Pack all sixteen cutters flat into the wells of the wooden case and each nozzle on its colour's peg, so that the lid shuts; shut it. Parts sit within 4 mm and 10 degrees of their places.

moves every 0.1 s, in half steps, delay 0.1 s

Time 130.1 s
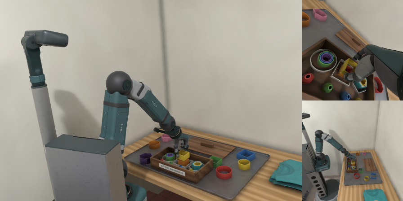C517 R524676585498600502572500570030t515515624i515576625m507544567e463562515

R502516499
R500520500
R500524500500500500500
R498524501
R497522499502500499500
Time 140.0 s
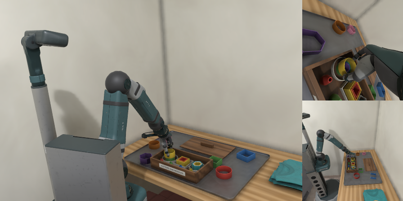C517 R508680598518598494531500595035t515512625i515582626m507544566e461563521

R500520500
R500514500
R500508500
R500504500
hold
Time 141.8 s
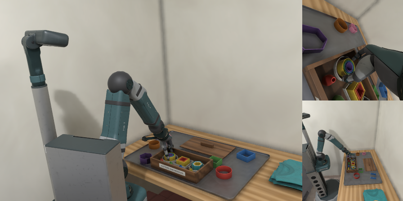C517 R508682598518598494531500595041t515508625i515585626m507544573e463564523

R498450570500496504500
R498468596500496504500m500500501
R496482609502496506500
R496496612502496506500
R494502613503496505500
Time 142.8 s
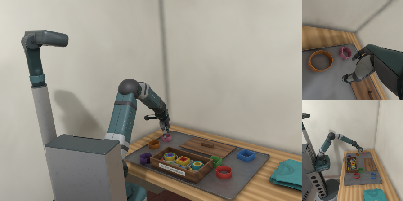C517 R507675649510599496525501597042t515508625i515585626m507544574e469578549

R497528595
R497528569504500502500
R498526542
R499516520
R499508510
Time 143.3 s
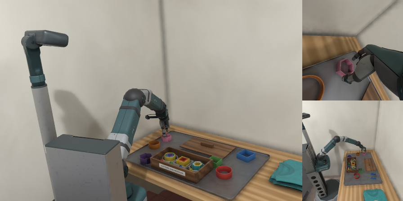C517 R507682668507600498525501597042t515508625i515585626m507544574e472593564

hold
hold
R500500500
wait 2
R500512500t500498500i500502500
R500522500
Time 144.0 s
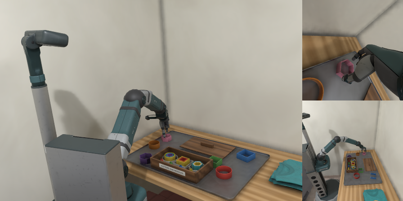C517 R507683669507600498525500597042t515508625i515585626m507544574e472594565

R500524500
R499520498
hold
R500504500
hold
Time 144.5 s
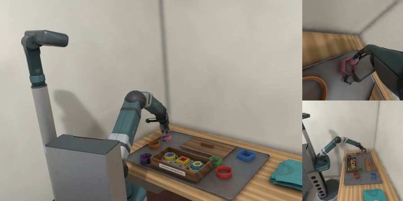C517 R507688668507600498525500597044t515506625i515587626m507544574e472596566

hold
Rt500503500i500496500
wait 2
Rt500503500i500496500
Ri500495500
Rt500502500
Rt500499500i500499500
Rt501504500i501496500m500500498
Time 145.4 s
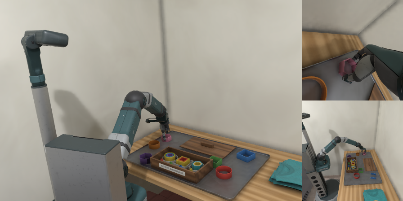C517 R507688668507600498525500597038t515509625i515581626m507544574e472596566

R502500499500508504500m500500497
R502500499503518512500t500506500
R504502500506526517500i500495499m500500497
R504504500506528517500m500500497
R503504498507526519500m500500497
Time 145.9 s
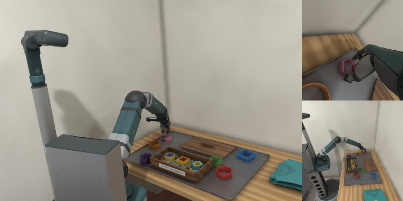C517 R507688668497600501538500592037t515510625i515580625m507544571e473596566

R503504498509526518500m500500497
R505502497511528517500
R504502495511526517500
R502502496511526517500
R502502496514526517500
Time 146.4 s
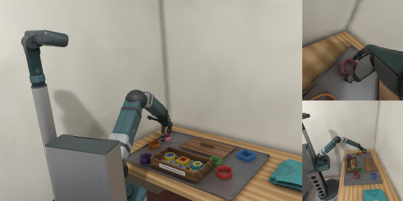C517 R507688668483598512560500580037t514510625i515580625m507544567e473595565

R502502496515526516500
R504502495515524516500
R506496487512520511500
R510482475
R516466454500504500500
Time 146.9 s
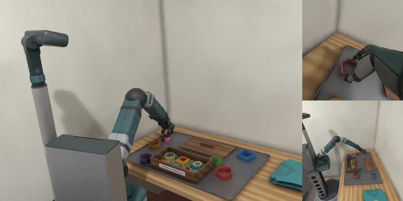C517 R508688666475593528575500566037t515510625i515580625m507544567e474592562

R525460432496504498500
R530460414495506496500
R532464406495506496500t502505499m500500499
R535466402493506497500
R536468401493508497500
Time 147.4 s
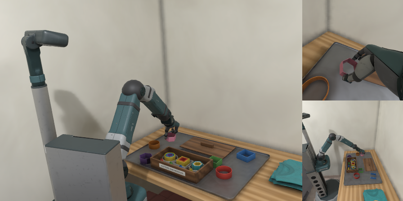C517 R514678646479594527578500562037t515510625i515580625m507544567e473580549

R536472401493508497500
R536474401493508497500
R538476400493508497500
R540476399495510496500t499505500
R538480397495512496500
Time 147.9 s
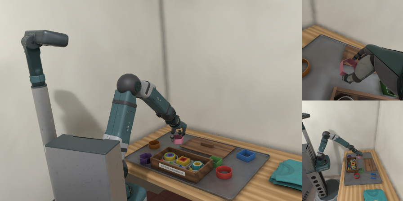C517 R523671620484596524583500556037t516510624i515580625m507544566e470569532

R538482397493512497500
R540486396493512497500
R540488396493514497500
R540494396493516497500
R540500396493516497500
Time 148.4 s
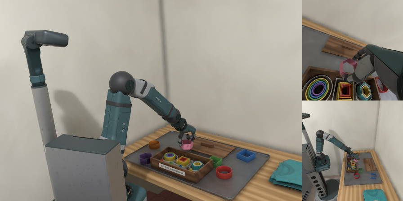C517 R533667593489597522589499545037t515510624i515580625m507544566e465563517

R540512399493516497500
R537526405494516499500
R529534427494512499500
R518536458497506499500
R510530479497504499500
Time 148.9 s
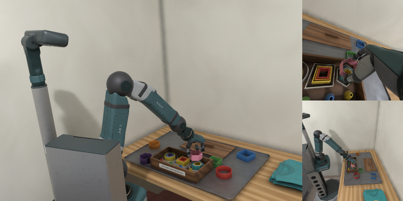C517 R540672571493598519594500533037t515510624i515580625m507544566e464562511

R505518490
R504508495
hold
hold
hold
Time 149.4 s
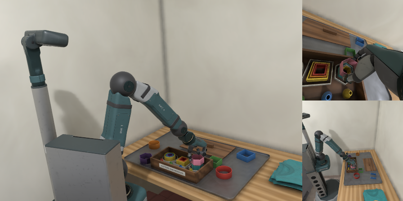C517 R541676570494598519595500532037t515510624i515580625m507544566e467563512

hold
R500504500500502500500
R501508502503502501500
R501514502
R500520500
R500526500
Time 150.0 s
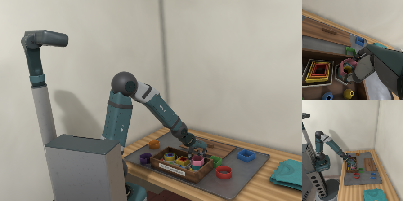C517 R542678570494598520595500531037t515510624i515580625m507544566e468563513

R500530500
R500526500500500500500
R499520498
R499512498
R500508500
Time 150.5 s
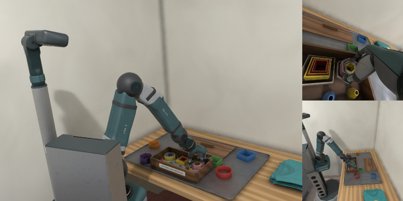C517 R541684570494598520595500531037t515510624i515580625m507544566e472565516

hold
hold
R500500500
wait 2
Rt500503500i500498500
R500498500t500501500i500500501
Rt500498500i500502500
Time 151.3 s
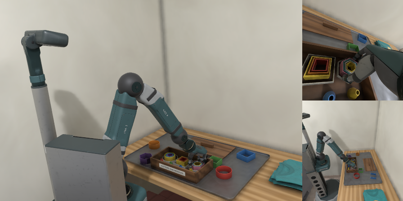C517 R541685570494598520595500531037t515510624i515580625m507544566e473565517

R500496500t500496500i500503500
R500478500
R504456502i500503500
R524442515494492499500t500501500m500500504
R547444532488484496500t500501500i500502500m500500506
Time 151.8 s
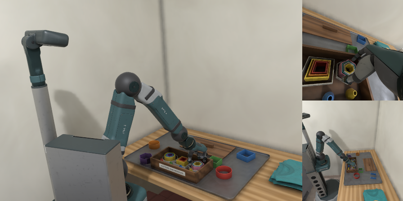C517 R542680570494598520595500531042t515506624i515584625m507544566e470564515

R568464547484476494500m500500506
R579488556483474492500m500500504
R585508559482472490500
R585520559484472489500
R577530553485474488500m500500501
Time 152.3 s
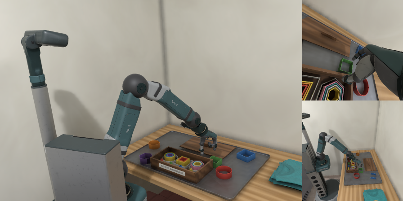C517 R560673581497600504587501550042t515507624i515586625m507543573e479568521

R565536546488476489500
R547534532492484491500
R526530519497492495500
R512518507500496496500
R505508504
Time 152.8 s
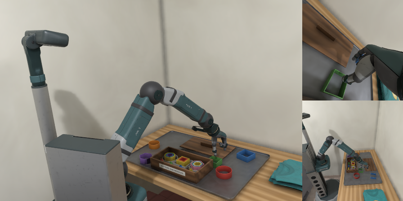C517 R575681591504600494577501564042t515507624i515586625m507543574e493579531

R503504501
R500502500500500500500
hold
hold
R500500500
hold
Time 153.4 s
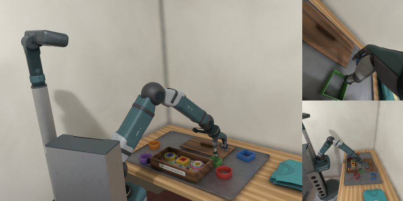C517 R576683591505600494576500565042t515507624i515586625m507543574e494580532

Rt500499500i501502500
hold
R500502500
R500510500
R499516498
R500520500
R501520502
R506512506
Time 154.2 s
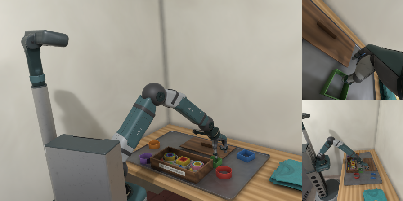C517 R575686591505600494576500565044t515507624i516587625m507543574e495581532

R514504510
R518500513
R518500513
hold
R500496500
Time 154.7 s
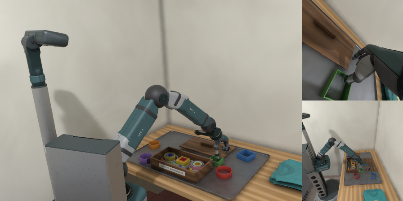C517 R579687594505600494576500565044t515507624i516587625m507543574e497584534

R490482492502500499500
R479470482502500496500
R463468469505500492500
R451476460506500491500
R456492464505500492500
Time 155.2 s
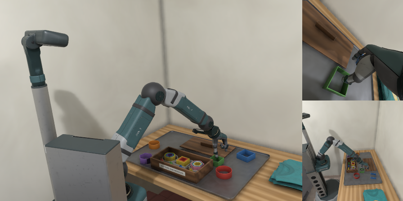C517 R575682591508600496576496565044t515507624i516587625m507543574e492579531

R472504475502500496500
R487506487
R493504493500500500500
hold
hold
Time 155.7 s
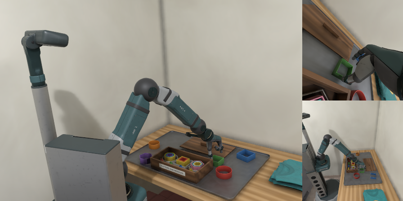C517 R568682585512599498576492565044t515507624i516587625m507543574e487574527

hold
R492500503507508503500
R487502506512514507500
R485502507514516510500
R487504506512516511500
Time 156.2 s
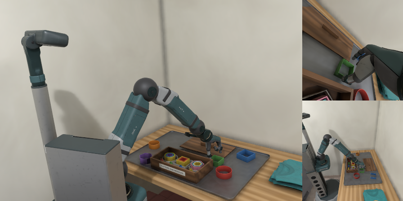C517 R566682585510599502579491561044t515507624i516587625m507543574e487573527

R491514504
R496522500
R500524500
R500520500502500499500
R500512500
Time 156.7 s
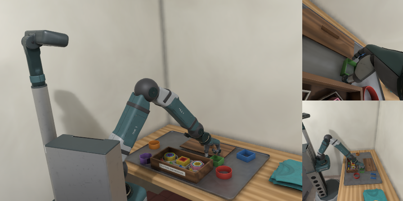C517 R564686586505600507584492554044t515507624i516587625m507543574e488575528

hold
hold
hold
Rt500505500i500494500
hold
Rt500505500
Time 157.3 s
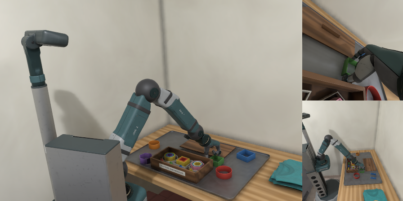C517 R564688586506600507584491554041t515508624i516585625m507543574e488575528

Rt500501500i500499500
Rt500504500i500495500m500500499
Rt500505500m500500497
R500502500505506504500i500494500
R502504499513518509500t500506500m500500497
R503504498518526510500m500500497
R505504497521526510500t501506500m500500497
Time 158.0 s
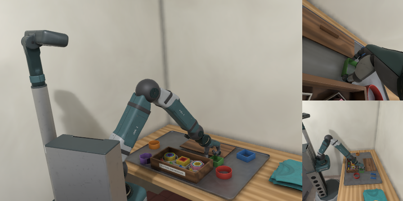C517 R564688587504599511587491549038t515510624i515583625m507543571e489575528

R503504498523528509500m500500497
R503504498523528509500
R503492498519520507500
R502472499509510503500
R497444499
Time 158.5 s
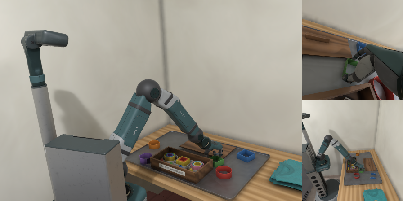C517 R565688587500596529596492526038t515510624i515583625m507544567e489575528

R490422499499498498500
R469418501496492498500
R442428499492484498500
R419450500489478498500
R405474499488474496500
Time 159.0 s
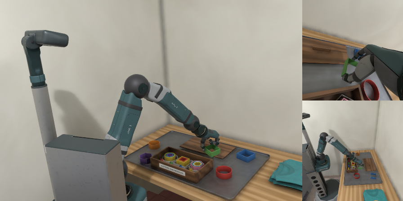C517 R559670586500596528595491530038t515510624i515583625m507544567e477567520

R398494501488472496500
R397508502488472496500
R400522503490472495500
R410532503491472494500
R430534502492478495500
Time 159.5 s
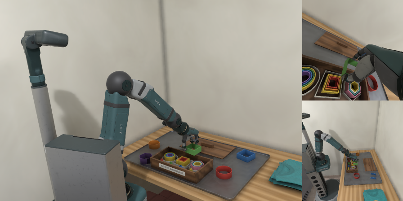C517 R533668586500598518584491553038t515510624i515583625m507544567e462562513

R454530503494486499500
R474522505
R488514503500498500500
R494506502500498500500
hold
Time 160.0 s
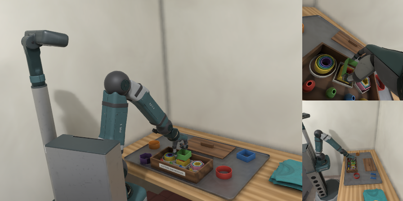C517 R523675586500599514577491563038t515510624i515583625m507544567e461562514

hold
R500502500
hold
R500500500
Rt499505500m500501499
R502502499501504502500
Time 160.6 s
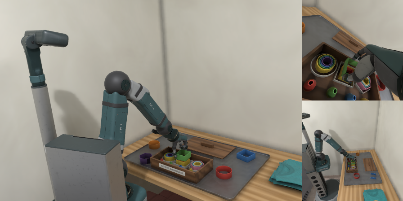C517 R522676586500599514577491563038t515510624i515583625m507544567e461562514

R501506497503508508500
R501510497503510508500
R501516497
R502518499
R504514502
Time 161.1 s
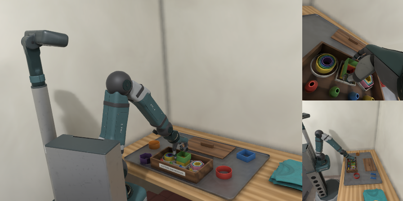C517 R522678585497599515580494559038t514510624i515583625m507545566e463562515

R503510505
R501508502
R500508500
R499508498
R499510498
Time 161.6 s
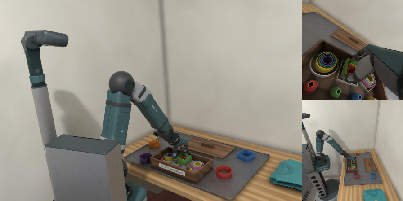C517 R523681586497599515580493559038t514510624i515583625m507545566e465563517

R497514499
R497514499
R500512500
R500508500
R500506500
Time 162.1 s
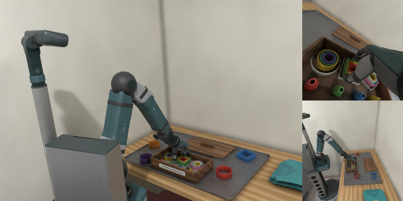C517 R522684586497599515580493559038t514510624i515583625m507545566e467564519

R500504500
R500502500
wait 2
Rt500503500i500497500
Rt500499500i500499500
R499502498t500498500i500502500
Rt500497500i500503500
Rt500498500
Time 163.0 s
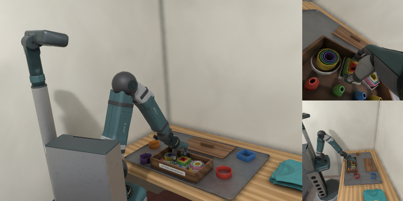C517 R522685586497599515580493559040t514509624i515584625m507545566e467564520

hold
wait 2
R499488503
R497468507500498500500
R489454519497490499500m500500502
R477452541492480495500m500499505
